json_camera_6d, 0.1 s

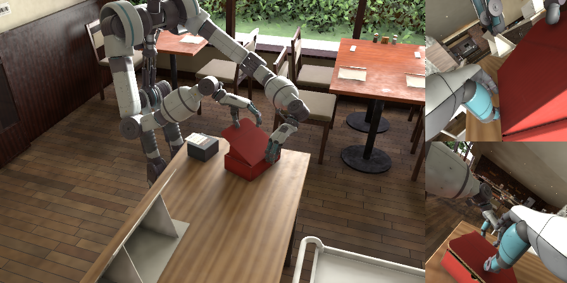R 163 -85 1792, 34 85 39, 83 -9 -54, 90, tips 22 2 154, 30 112 155, 6 112 155. L 278 76 1793, -18 91 36, 55 -21 81, 40, tips 21 -28 153, 30 -88 155, 5 -88 154. Base. Camera 1111, -1 -84 -54
{"right": {"position": [0.163, -0.085, 1.792], "rotation": [0.430, -0.514, 0.743, 0.835, -0.087, -0.543], "gripper": 0.090, "thumb": [0.022, 0.002, 0.154], "index": [0.030, 0.112, 0.155], "middle": [0.006, 0.112, 0.155]}, "left": {"position": [0.278, 0.076, 1.793], "rotation": [-0.815, -0.343, 0.467, 0.552, -0.213, 0.806], "gripper": 0.040, "thumb": [0.021, -0.028, 0.153], "index": [0.030, -0.088, 0.155], "middle": [0.005, -0.088, 0.154]}, "base": [0.000, 0.000, 0.000]}

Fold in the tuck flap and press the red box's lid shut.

{"right": {"position": [0.162, -0.075, 1.799], "rotation": [0.437, -0.501, 0.747, 0.813, -0.135, -0.566], "gripper": 0.095, "thumb": [0.021, -0.002, 0.152], "index": [0.030, 0.112, 0.155], "middle": [0.006, 0.114, 0.155]}, "left": {"position": [0.278, 0.076, 1.792], "rotation": [-0.815, -0.345, 0.466, 0.551, -0.212, 0.807], "gripper": 0.040, "thumb": [0.021, -0.027, 0.153], "index": [0.030, -0.088, 0.155], "middle": [0.006, -0.088, 0.154]}, "base": [0.000, 0.000, 0.000]}
